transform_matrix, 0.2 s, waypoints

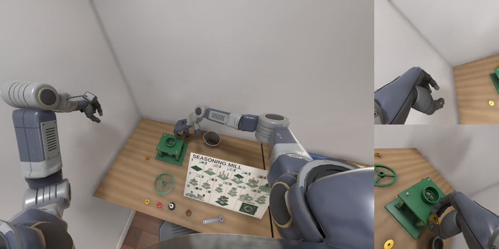R 538 -50 156, 0 0 -100, 18 98 0, 18, tips 15 29 124, 23 62 125, 6 62 125, -10 43 56, -22 42 51. L 524 302 421, 1 2 -100, -100 2 -1, 12, tips 15 -28 124, 15 -66 126, 6 -43 74, -10 -40 66, -21 -39 60. Base. Camera 110 -11 822, 61 -10 -79, -17 -99 0
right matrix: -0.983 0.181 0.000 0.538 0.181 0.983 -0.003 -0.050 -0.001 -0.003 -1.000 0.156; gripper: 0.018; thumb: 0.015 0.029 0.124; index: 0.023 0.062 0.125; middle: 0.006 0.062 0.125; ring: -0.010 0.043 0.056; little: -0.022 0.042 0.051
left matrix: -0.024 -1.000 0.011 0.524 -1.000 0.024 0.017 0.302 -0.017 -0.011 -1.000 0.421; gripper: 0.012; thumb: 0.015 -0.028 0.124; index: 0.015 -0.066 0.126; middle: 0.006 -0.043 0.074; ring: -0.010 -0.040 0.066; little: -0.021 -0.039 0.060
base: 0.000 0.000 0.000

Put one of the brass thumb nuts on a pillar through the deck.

right matrix: -0.985 0.171 0.004 0.541 0.171 0.985 0.005 -0.045 -0.003 0.006 -1.000 0.151; gripper: 0.003; thumb: 0.016 0.043 0.120; index: 0.022 0.055 0.123; middle: 0.006 0.055 0.123
left matrix: -0.024 -1.000 0.011 0.524 -1.000 0.024 0.018 0.301 -0.018 -0.010 -1.000 0.421; gripper: 0.011; index: 0.015 -0.065 0.125; middle: 0.006 -0.044 0.074
